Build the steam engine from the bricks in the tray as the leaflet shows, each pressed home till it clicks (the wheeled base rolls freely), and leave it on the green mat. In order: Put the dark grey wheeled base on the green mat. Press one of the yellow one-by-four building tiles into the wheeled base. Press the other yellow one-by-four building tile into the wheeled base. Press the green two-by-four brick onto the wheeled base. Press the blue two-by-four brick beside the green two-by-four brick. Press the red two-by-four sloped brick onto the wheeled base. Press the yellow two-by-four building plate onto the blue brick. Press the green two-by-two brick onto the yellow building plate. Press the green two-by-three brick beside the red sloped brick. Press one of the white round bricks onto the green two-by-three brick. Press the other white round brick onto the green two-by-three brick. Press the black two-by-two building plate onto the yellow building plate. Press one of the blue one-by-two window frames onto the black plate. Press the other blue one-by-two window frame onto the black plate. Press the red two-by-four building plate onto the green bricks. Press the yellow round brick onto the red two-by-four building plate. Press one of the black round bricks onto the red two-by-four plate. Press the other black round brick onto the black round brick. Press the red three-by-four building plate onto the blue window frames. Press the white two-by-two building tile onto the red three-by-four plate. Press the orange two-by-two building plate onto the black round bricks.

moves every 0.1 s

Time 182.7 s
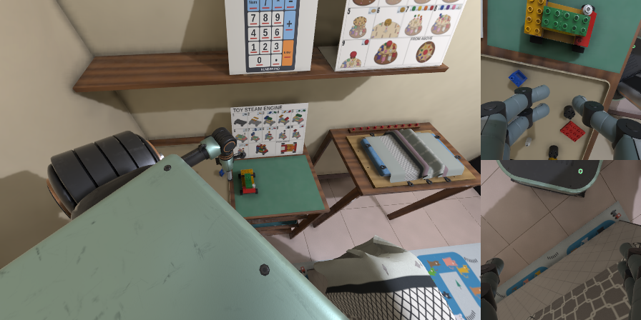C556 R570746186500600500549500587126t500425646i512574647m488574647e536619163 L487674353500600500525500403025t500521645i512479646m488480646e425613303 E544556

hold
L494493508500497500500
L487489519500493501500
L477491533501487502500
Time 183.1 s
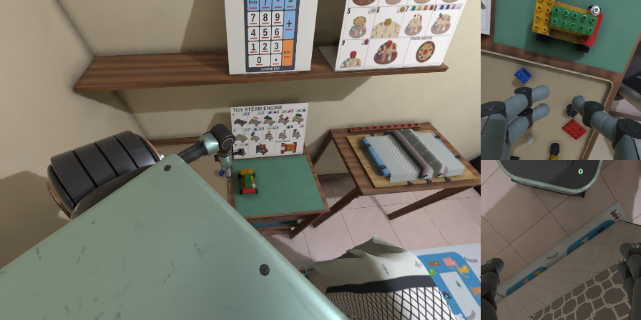C556 R570746186500600500548500587126t500425646i512574647m488574647e536619163 L484671357500600500529500404025t500521645i512479646m488480646e422610308 E544556

L469497540501483502500
L462499542501478502500
L458499537502475501500
L452499528503473502500
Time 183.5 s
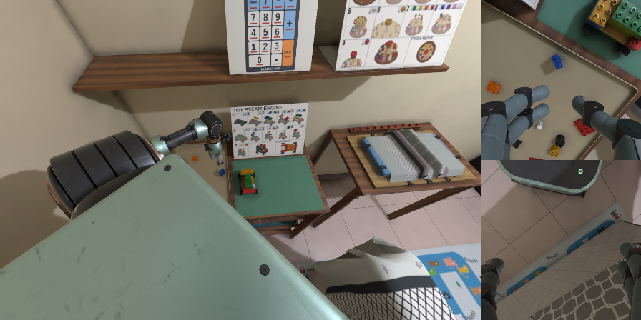C556 R570745186500600500548500587126t500425646i512574647m488574647e536619163 L472671371497600500551502414025t500521645i512479646m488480646e415599318 E544556

L447499518503472502500
L447501503503472502500
L448503492503472502500
L457506484503475502500
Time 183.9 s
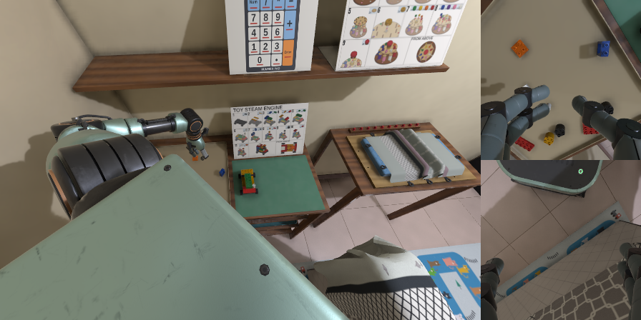C556 R570745186500600500548500587126t500425646i512574647m488574647e537619163 L451672377493600503581507441025t500521645i512479646m488480646e403577324 E544556

L468508482503479501500
L472510481503481501500
L471517475503479501500
L470525470503478501500
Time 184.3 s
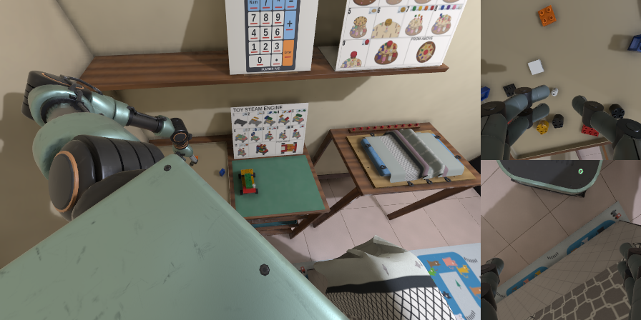C556 R570746186500600500548500587126t500425646i512574647m488574647e537619163 L435677368490599505595511472025t500521645i512479646m488480646e403558332 E544556

L474529474502480501500
L481530480502484501500
L488529485502488501500
L492528489502490501500
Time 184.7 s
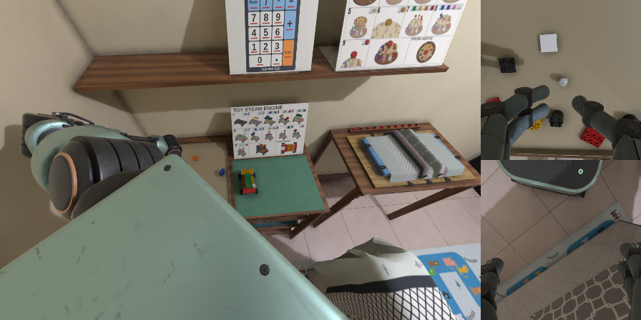C556 R570745186501600500548500587126t500425646i512574647m488574647e537619163 L428688361488599505599512494025t500521645i512479646m488480646e397574316 E544556

L497525494502492501500
L500517497
L501506499
L500500500500500500500
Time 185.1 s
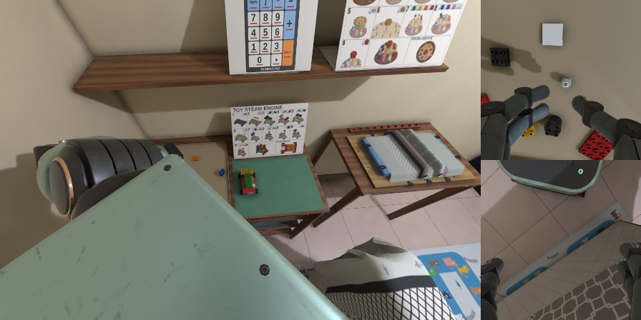C556 R570745186500600500548500587126t500425646i512574647m488574647e536619163 L426697358487599506599513503025t500521645i512479646m488480646e398585309 E544556

hold
hold
hold
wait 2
L502498499
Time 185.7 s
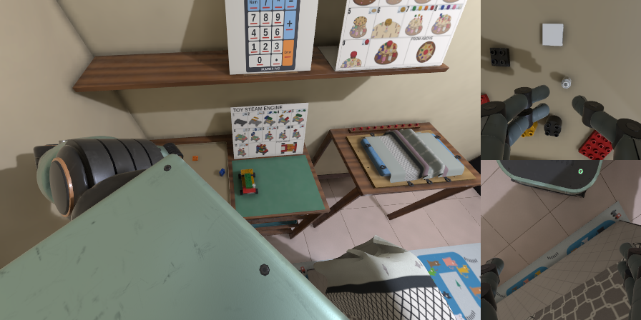C556 R570745186500600500548500587126t500425646i512574647m488574647e537619163 L426697358487599505599513504025t500521645i512479646m488480646e398585309 E544556

hold
hold
hold
L501507501500492500500
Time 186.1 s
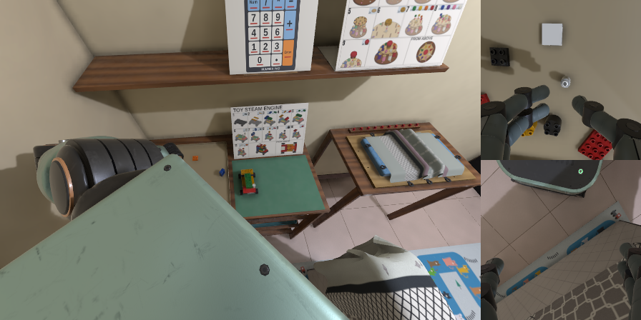C556 R570745186500600500548500587126t500425646i512574647m488574647e537619163 L426697358487599505599513504025t500521645i512479646m488480646e398585309 E544556

L502516502500484500500
L502525502500477500500
L502527501500476500500
L502525499500483500500
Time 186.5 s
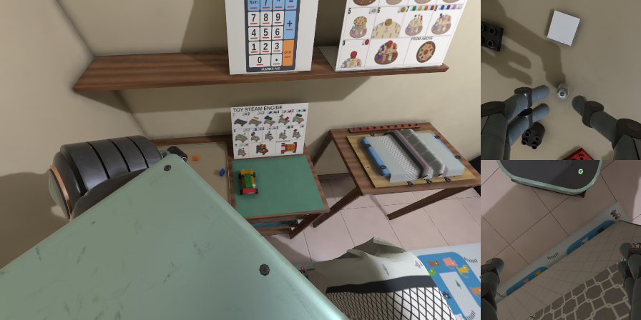C556 R570745186500600500548500587126t500425646i512574647m488574647e537619163 L427707359487599501593512534025t500521645i512479646m488480646e405597305 E544556

L501520499
L500511499
hold
L500499500
hold
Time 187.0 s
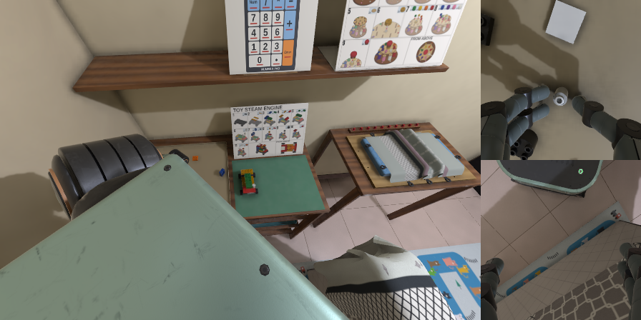C556 R570745186500600500548500587126t500425646i512574647m488574647e537619163 L426711359486599501592513536025t500521645i512479646m488480646e409602303 E544556

Lt500496500i500504500m500503500
Lt500495500i500505500m500504500
Lm500504500
Lt500495500i500505500m500504500
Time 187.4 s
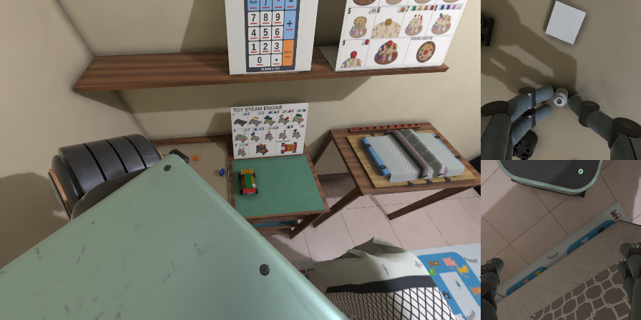C556 R570745186500600500548500587126t500425646i512574647m488574647e537619163 L426711359486599501592513536016t500517645i512484646m488483646e409602303 E544556

Lt500495500i500505500m500504500
Lt500495500i500505500m500504500
Lt500501500i500501500m500504500
Lt500498499i500503499m500501500
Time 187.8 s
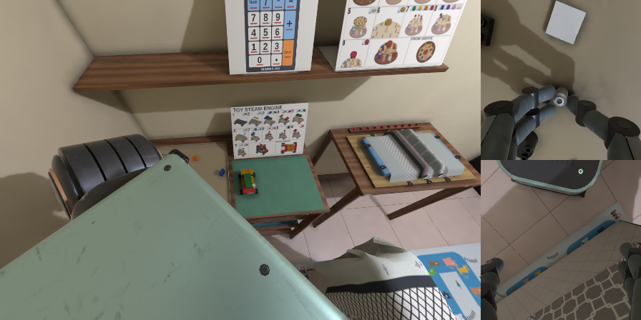C556 R570745186500600500548500587126t500425646i512574647m488574647e537619163 L426711359486599501592513536011t500514646i512486647m488488646e409602303 E544556

Lt500493497i500506498m500503499
Lt500487495i500510496m500506497
L501498500t500487495i500511496m500507497
L501488500i500512495
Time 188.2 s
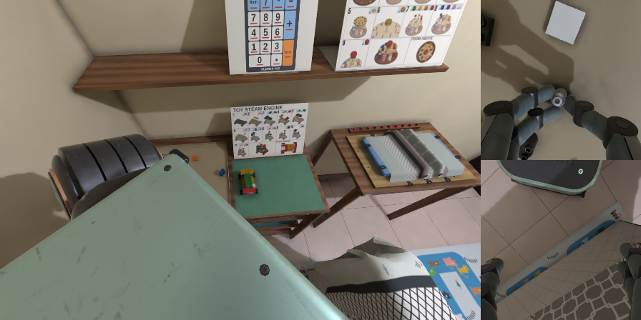C556 R570745186500600500548500587126t500425646i512574647m488574647e537619163 L427711359486599501592512536004t500510645i512485647m488494644e409602303 E544556

L503475499500502500500i500514495m500503499
L513464498500508500500
L526460495500514499500
L540465493499520499500
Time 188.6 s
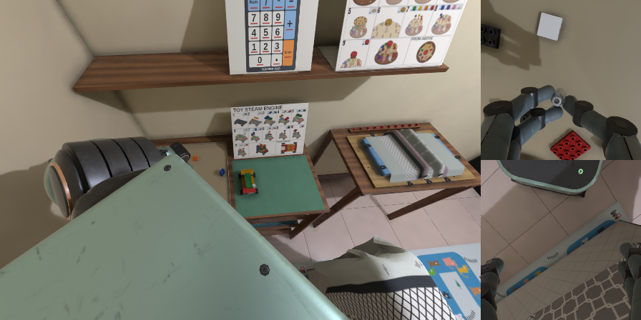C556 R570745186501600500548500587126t500425646i512574647m488574647e537619163 L434697358487599503597512523003t500510645i512485647m488495643e402592307 E544556

L550474492499523499500
L555484492499525499500
L555490492500527499500
L554494492500528499500
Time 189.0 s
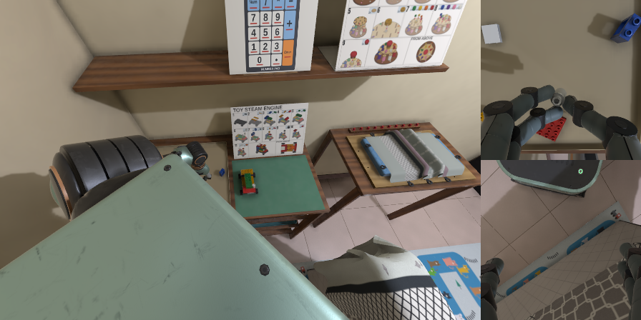C556 R570745186500600500548500587126t500425646i512574647m488574647e536619163 L456691355490599507599511487003t500510644i512485647m488495643e406598304 E544556

L553496492500528499500
L553498492500528500500
L555499492501528500500
L556500492501527500500
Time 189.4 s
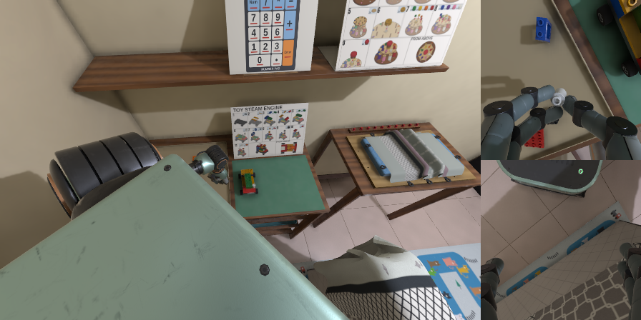C556 R570745186500600500548500587126t500425646i512574647m488574647e537619163 L475690352493599510588511454003t500510644i512485647m488495643e422614295 E544556

L556500491501525501500t500491496i500515494
L553500491501522501500
L550500492501519501500
L541500494501514501500
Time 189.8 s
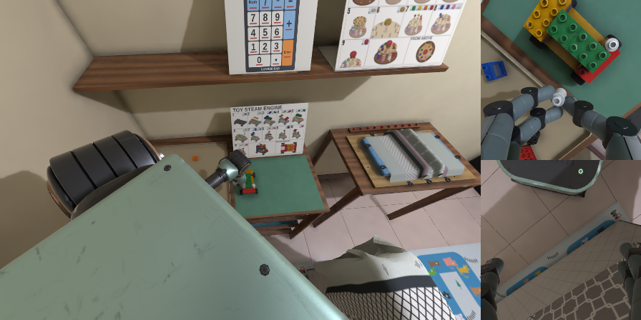C556 R570746186500600500548500587126t500425646i512574647m488574647e536619163 L499690349496599513567512427003t500510645i512485647m488495643e443624286 E544556

L531499496501509500500
L516499497
hold
hold
